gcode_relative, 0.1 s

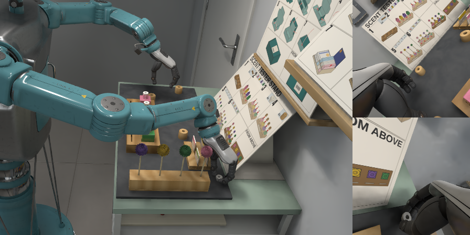R 695 -280 34, 0 0 -100, 64 -77 0, 15, tips 16 30 124, 24 60 125, 7 59 125. L 557 195 100, -1 0 -100, -99 16 1, 51, tips 15 -13 125, 24 -80 125, 6 -80 125. Base. Camera 375 -1062 715, 17 84 -52, 98 -12 13

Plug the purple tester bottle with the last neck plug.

T1 G91 G1 X-5.3 Y6.0 Z15.9 A0.0 B0.0 C0.9 S12.0
T2 G91 G1 X13.8 Y17.2 Z-5.2 A-0.3 B-0.3 C1.9 S51.0
